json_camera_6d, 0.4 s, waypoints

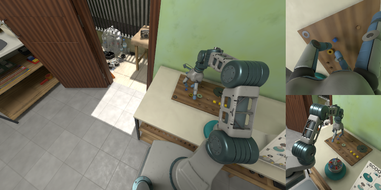R 360 -72 840, 0 57 82, 100 2 -1, 20, tips 0 -19 157, 124 0 139, 0 20 157, -124 0 138. Base. Camera 1542, 0 -56 -83
{"arm": {"position": [0.360, -0.072, 0.840], "rotation": [0.018, -0.824, 0.566, 1.000, 0.016, -0.009], "gripper": 0.020, "thumb": [0.000, -0.019, 0.157], "index": [0.124, 0.000, 0.139], "middle": [0.000, 0.020, 0.157], "ring": [-0.124, 0.000, 0.138]}, "base": [0.000, 0.000, 0.000]}

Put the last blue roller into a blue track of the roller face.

{"arm": {"position": [0.356, -0.065, 0.866], "rotation": [0.035, -0.829, 0.558, 0.999, 0.030, -0.018], "gripper": 0.020, "thumb": [0.000, -0.020, 0.158], "index": [0.124, 0.000, 0.139], "middle": [0.000, 0.020, 0.157], "ring": [-0.124, 0.000, 0.138]}, "base": [0.000, 0.000, 0.000]}
